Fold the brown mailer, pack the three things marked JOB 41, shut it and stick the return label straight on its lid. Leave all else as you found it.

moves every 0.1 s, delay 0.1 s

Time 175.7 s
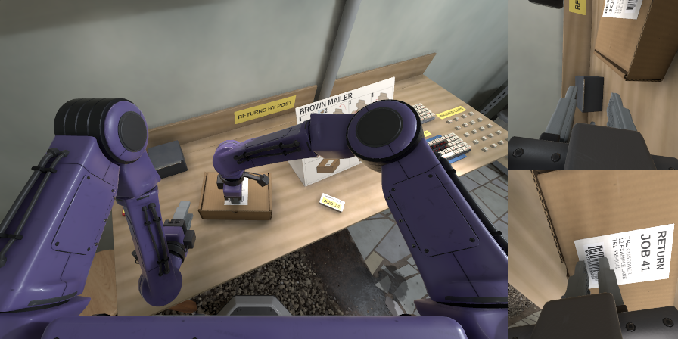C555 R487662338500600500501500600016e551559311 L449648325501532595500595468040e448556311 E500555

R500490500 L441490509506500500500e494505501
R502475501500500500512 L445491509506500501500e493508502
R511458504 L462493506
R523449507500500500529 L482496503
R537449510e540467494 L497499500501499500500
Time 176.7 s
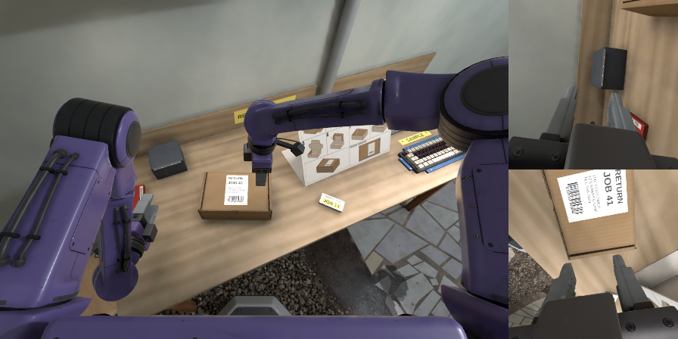C555 R508633344499600500501500600050e572542307 L426644329501524597500597476040e444558312 E500555

R504497500
hold
hold
hold
hold
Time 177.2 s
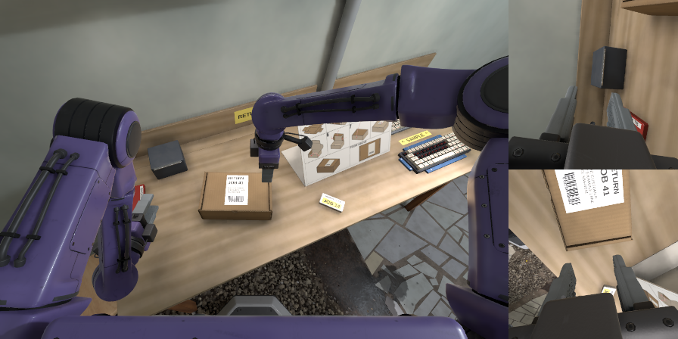C555 R510631345500600500501500600050e575540306 L426644328501524597500597476040e445558312 E500555

hold
hold
hold
hold
hold
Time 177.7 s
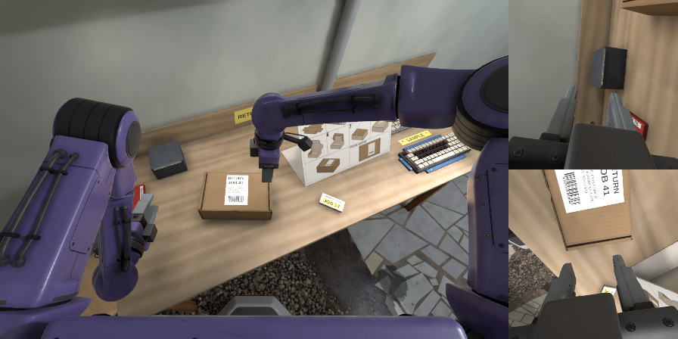C555 R510631345500600500501500600050e575540306 L426644329501524597500597476040e445558312 E500555

hold
hold
hold
hold
hold
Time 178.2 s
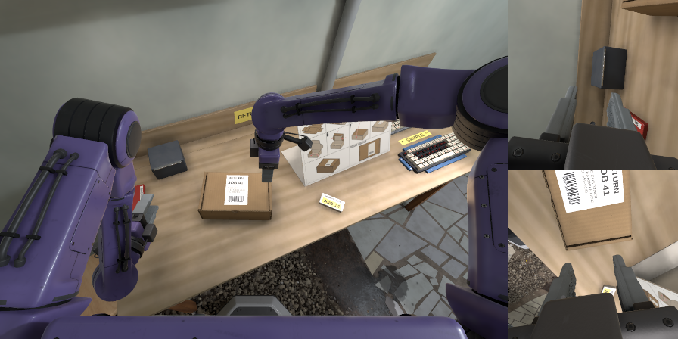C555 R510631345500600500501500600050e575540306 L426644329501524597500597476040e445558312 E500555

done
